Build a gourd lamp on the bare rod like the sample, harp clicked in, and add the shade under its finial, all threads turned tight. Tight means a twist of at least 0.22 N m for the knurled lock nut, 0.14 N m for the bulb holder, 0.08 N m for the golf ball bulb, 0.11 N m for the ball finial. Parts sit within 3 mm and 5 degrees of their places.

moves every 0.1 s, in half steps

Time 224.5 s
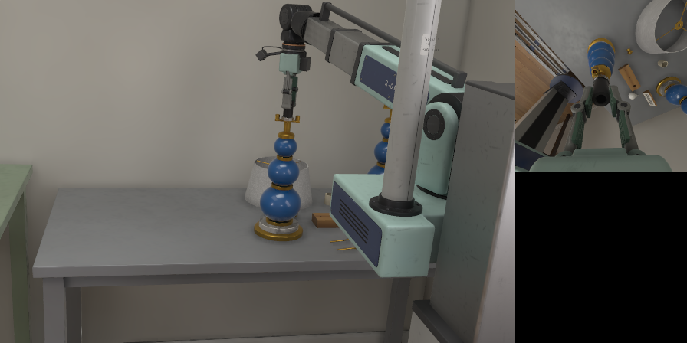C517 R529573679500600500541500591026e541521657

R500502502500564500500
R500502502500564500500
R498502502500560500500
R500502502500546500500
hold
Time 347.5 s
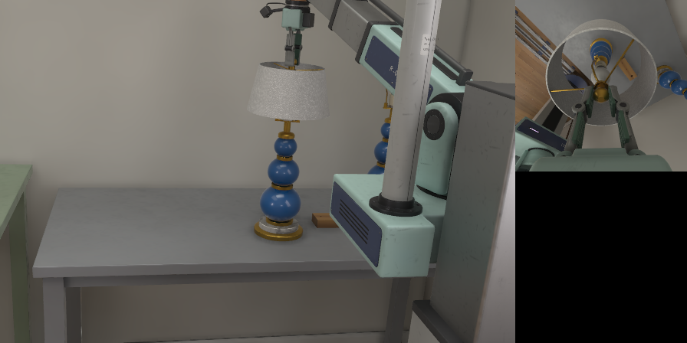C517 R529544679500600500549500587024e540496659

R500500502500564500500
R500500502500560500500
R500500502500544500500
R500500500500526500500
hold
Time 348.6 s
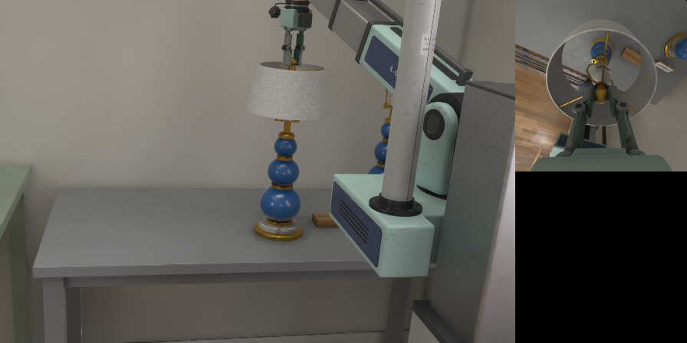C517 R529544679500600500577500564030e540496659

hold
hold
R498500500
R498490500
R500474500
R500452500502500500500
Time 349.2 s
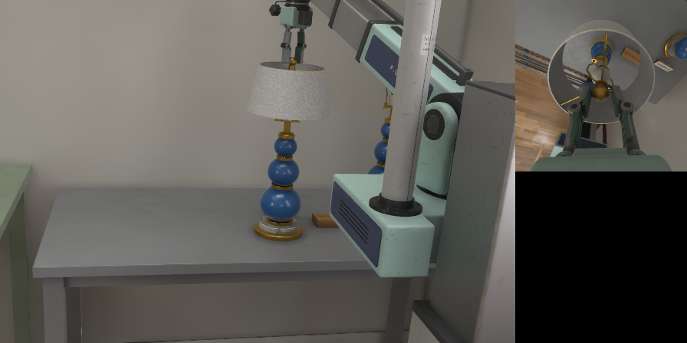C517 R529542679500600500577500563034e540495659

R502434498504500500500
R508416480510500502507
R521402452518500506500
R540404417524500511539
R557416385528500513500
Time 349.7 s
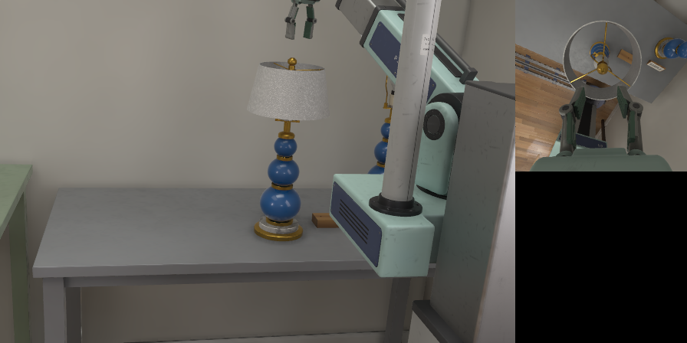C517 R533524671496599510577497563063e544481649

R565448367528500513540
R569486364524500511523
R557522387514500508500
R534544429504500504500
R513544468496498502500
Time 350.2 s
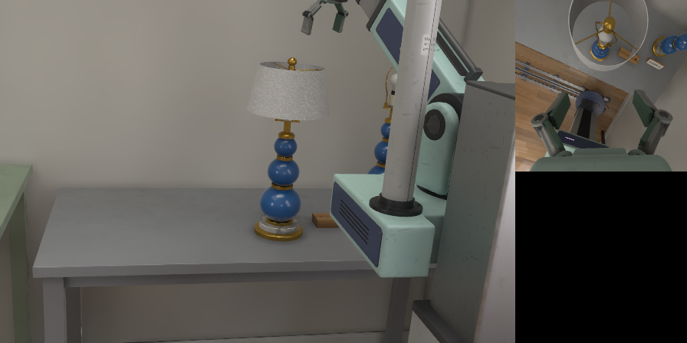C517 R544524649489597522578494563096e560482619

R502530490
R500514498
hold
hold
hold
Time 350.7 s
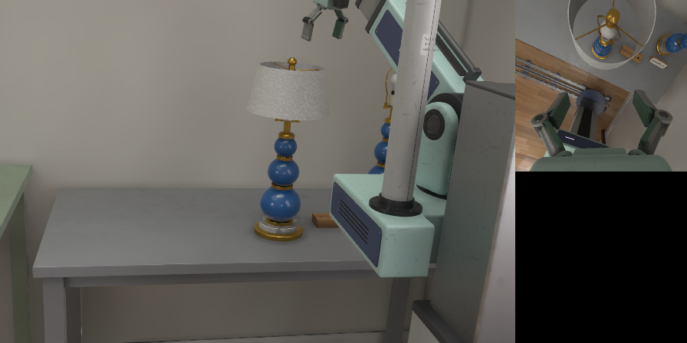C517 R544527648489597520577496564096e560485619

hold
hold
hold
hold
hold
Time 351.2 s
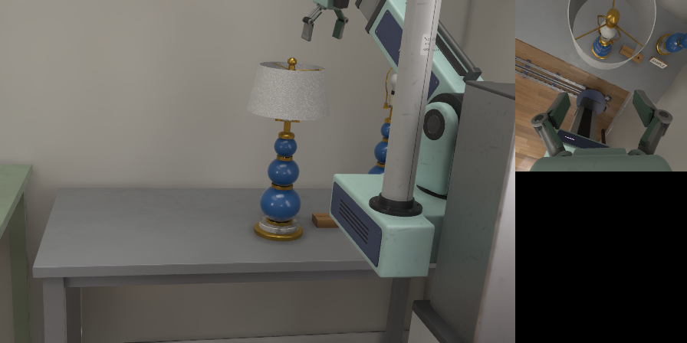C517 R544527648489597520577496564096e560485619

done
